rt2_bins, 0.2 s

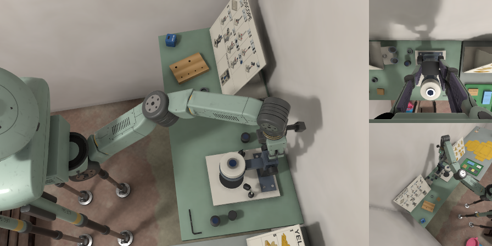R 874 -75 304, 15 0 -99, 1 -100 0, 39. Base. Camera 647 -413 1295, -4 43 -90, 99 -12 -10

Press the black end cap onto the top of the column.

0 128 128 128 128 129 128 145 128 128 128
